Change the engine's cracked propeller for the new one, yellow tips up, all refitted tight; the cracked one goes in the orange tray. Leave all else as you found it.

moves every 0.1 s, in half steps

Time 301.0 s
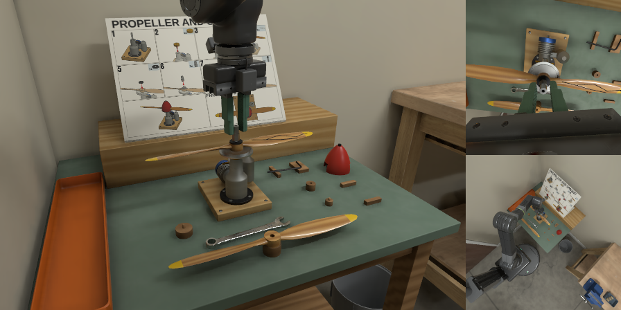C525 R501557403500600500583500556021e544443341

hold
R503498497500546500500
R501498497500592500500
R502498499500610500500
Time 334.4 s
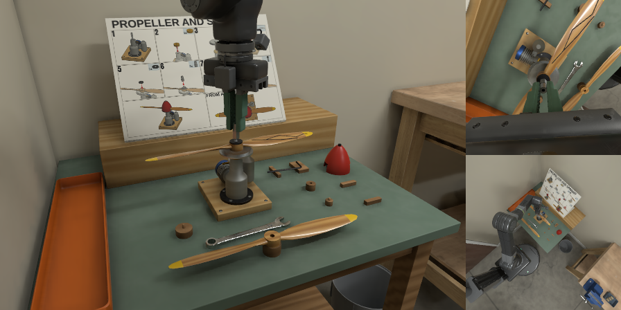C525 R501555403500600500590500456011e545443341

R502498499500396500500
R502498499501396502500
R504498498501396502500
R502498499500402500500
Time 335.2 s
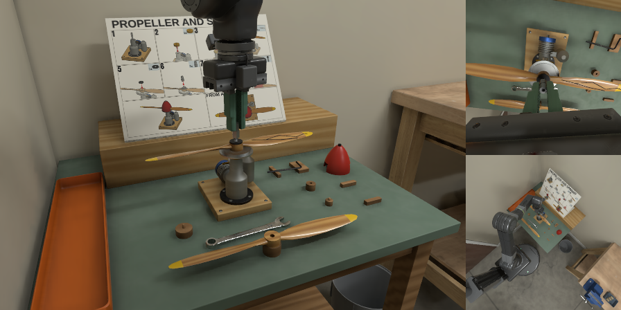C525 R501555403500600500583500556011e545443341

hold
hold
hold
hold
R502494499
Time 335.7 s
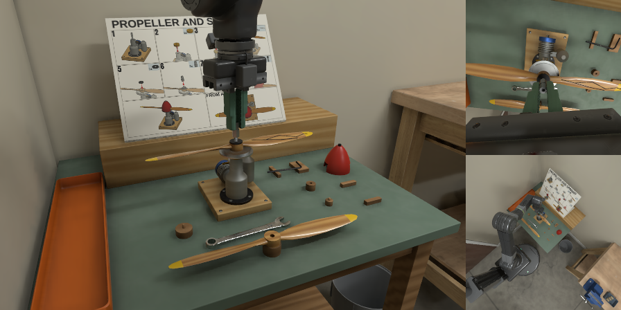C525 R501555403500600500583500556011e545443341

R502492499
R504486498
R504482498
R504480498
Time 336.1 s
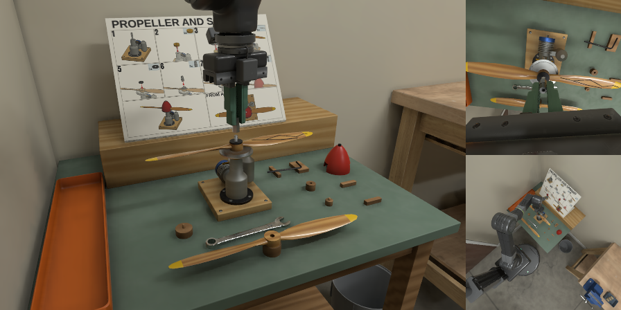C525 R501552403500600500583500556011e546442340

R502482499
R502488499
hold
hold
R524498496500504500500
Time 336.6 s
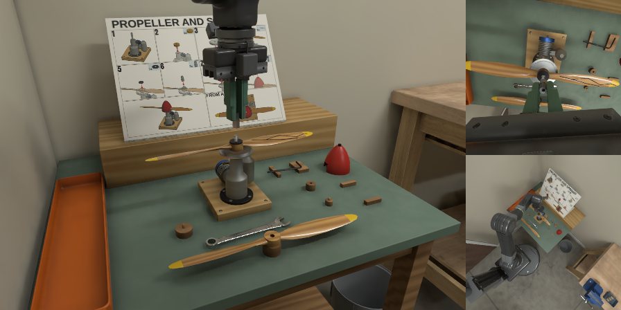C525 R501550403500600500583500556011e547441339

R552498494500510500500
R580496490501518502500
R602498490500522500500
R618500487500526500500
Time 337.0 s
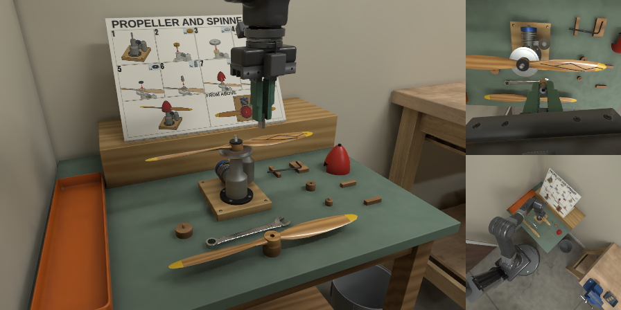C525 R517550401499600500589501546011e555436337

R623504487500528500500
R619520489501528497500
R609546491501526497500
R583578496499516498500
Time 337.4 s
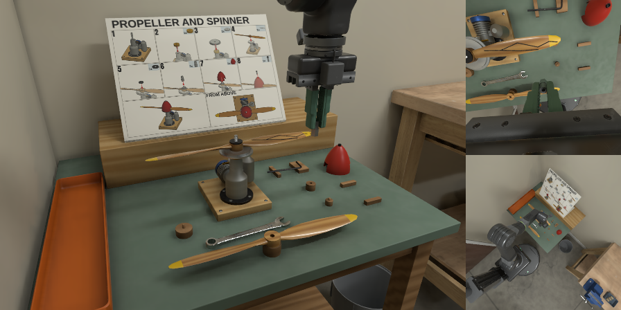C525 R542555399500600500596500527011e565432336

R555600501
R532608504
R519598503
R512574502
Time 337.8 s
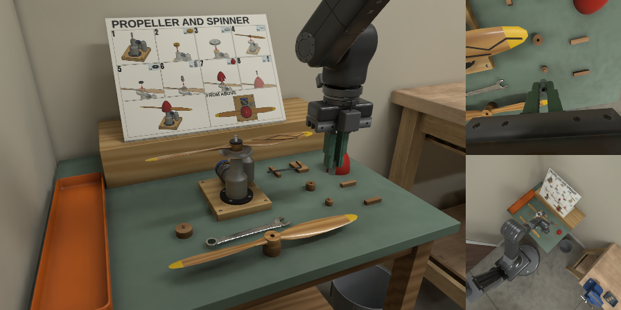C525 R550574399500600499597500524011e561441350

R507548501
R504524500
hold
hold
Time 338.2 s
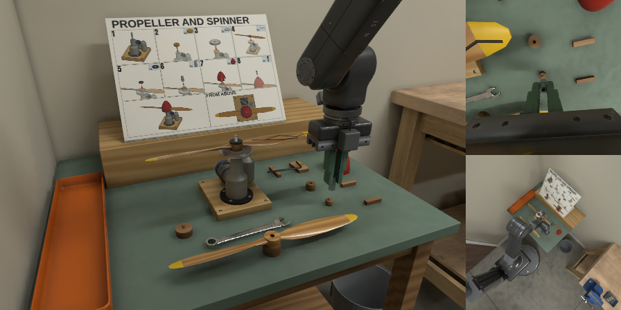C525 R551584400500600500597500525011e559444355

hold
R499500498
R497504499
R497508499
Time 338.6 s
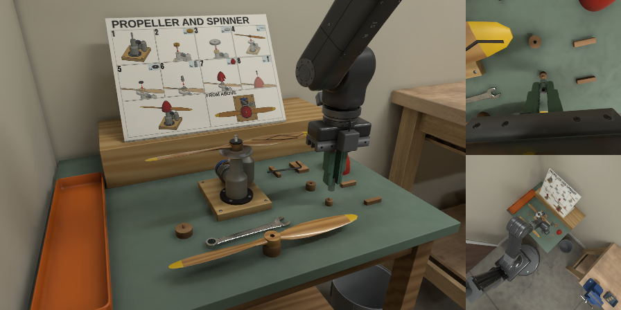C525 R551584400500600500597500524011e558445355

R500510500
R502510499
R502510499
R501510497
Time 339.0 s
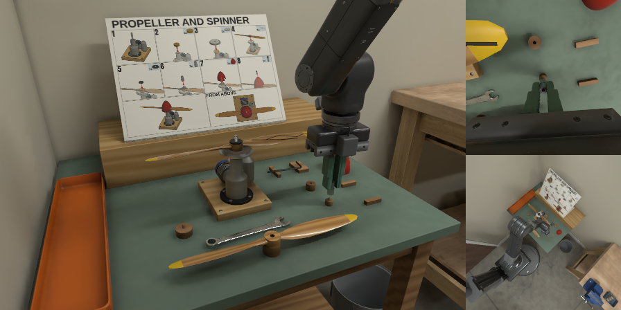C525 R551587400500600500597500525011e557446357

R501510497
R501508497
R502508499
R500510500
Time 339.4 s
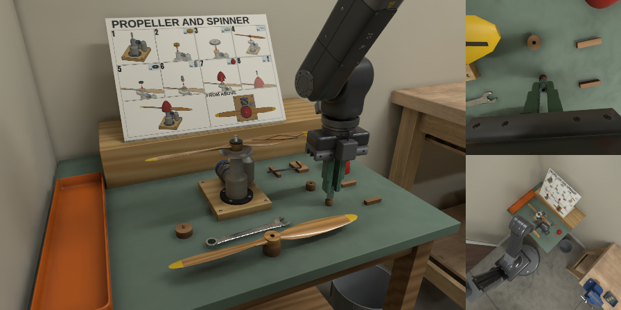C525 R551589400500600500597500525011e556448358

R500510500
R501506497
R501502497
hold
hold
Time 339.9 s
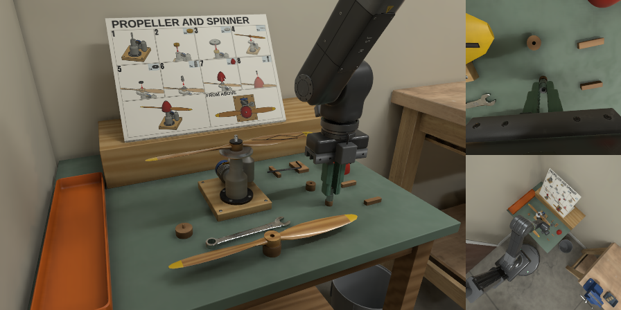C525 R551590400500600500597500524011e556449359

R502500499501500502515
R502500499501500502511
hold
hold
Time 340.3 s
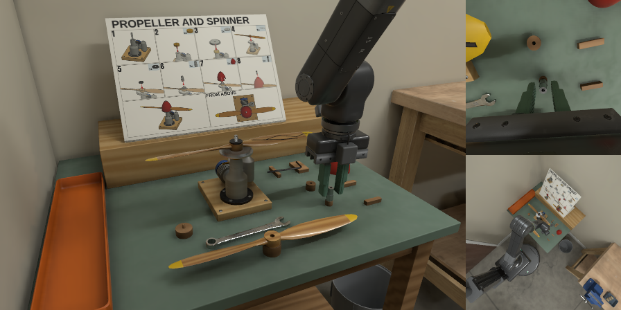C525 R551591400499600500597501525026e556449359

hold
hold
hold
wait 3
R499484498
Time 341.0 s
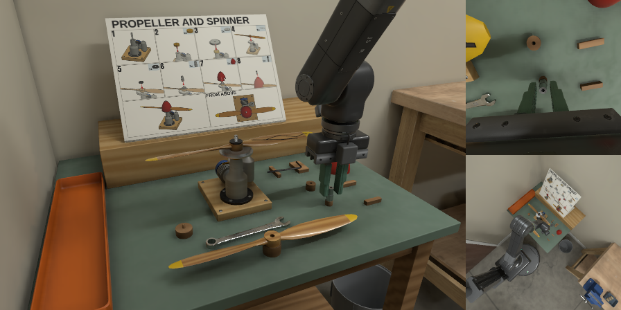C525 R551591400499600500597501525022e556449359

R499460498
R496430495500500500512
R491404493
R480388493
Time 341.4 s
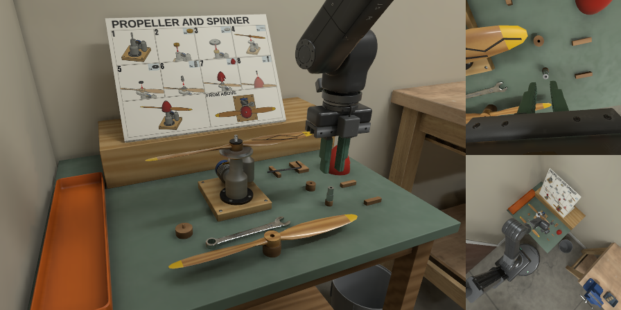C525 R549577399499600500597501524022e561440350

R469384493
R447398498500502500500
R416424503499504498500
R390456507499504498500
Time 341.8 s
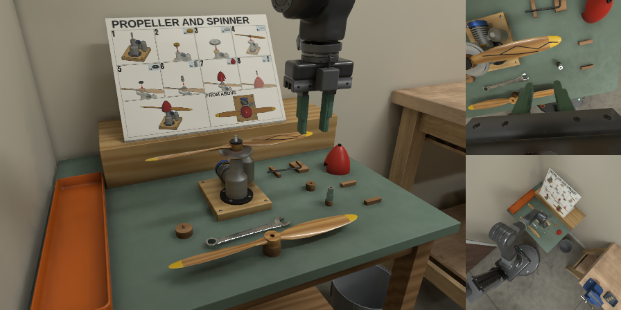C525 R535554399500600500597500523034e563433337

R378482510500506500500
R379498512
R385504511499504503500
R404506508499504503500
